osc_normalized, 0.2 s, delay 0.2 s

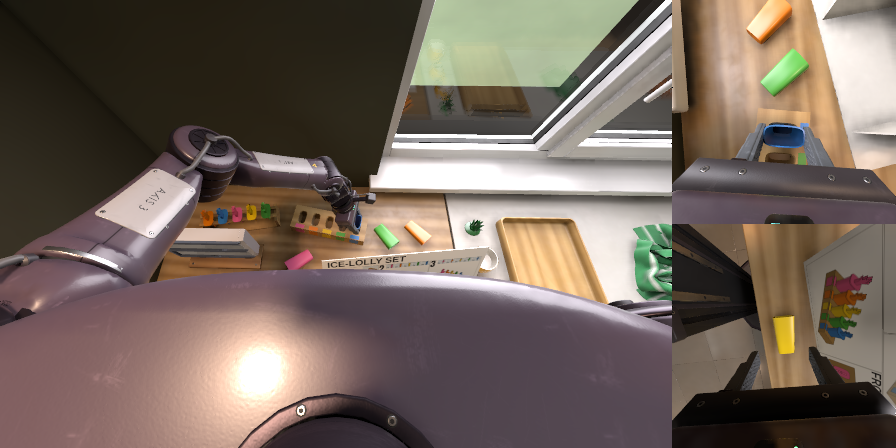R 60 -127 147, 0 5 -100, 100 -5 0, 68. L 452 -72 87, -9 -37 -92, -98 22 0, 50. Base. Head 0 66. Camera 114 -2 849, 40 0 -92, 0 -100 0

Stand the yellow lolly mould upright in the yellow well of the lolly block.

[0.000, -0.021, -0.180, -0.009, 0.001, 0.022, -0.23, 0.006, 0.025, 0.168, 0.007, -0.007, 0.007, -0.24, 0.000, 0.000, 0.000, 0.000, 0.000]
